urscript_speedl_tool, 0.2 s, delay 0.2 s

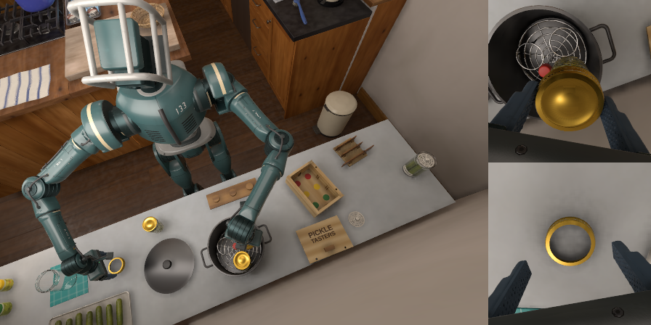R -672 1063 17, 0 100 0, 58 0 -81, 95. L -52 838 98, 0 100 0, 97 0 -26, 71. Base. Camera 1130, -6 90 42, 100 7 0

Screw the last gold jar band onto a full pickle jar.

speedl(in_tool([0.004, 0.006, 0.093, 0.00, 0.00, -0.05]), a=5) # right
rq_move(35) # right
speedl(in_tool([0.000, 0.000, 0.000, 0.00, 0.00, 0.00]), a=5) # left
rq_move(116) # left
set_base([0.000, 0.000, 0.00])
